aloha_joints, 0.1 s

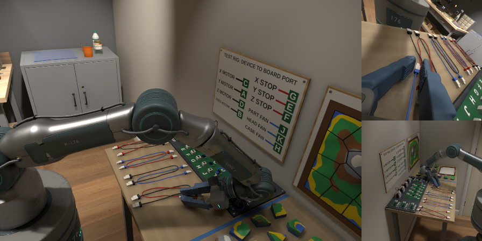R joints 0 67 66 19 108 3, 516 77 21, -84 30 -45, 23 95 20, 16. Torso joints 159. Base. Camera 431 -500 628, 9 87 -49, 100 -8 5
[-0.004, 1.166, 1.147, 0.324, 1.893, 0.044, 0.17, 0.159, 0.000, 0.000, 0.000]

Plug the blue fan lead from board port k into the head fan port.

[-0.004, 1.169, 1.146, 0.324, 1.893, 0.043, 0.00, 0.159, 0.000, 0.000, 0.000]
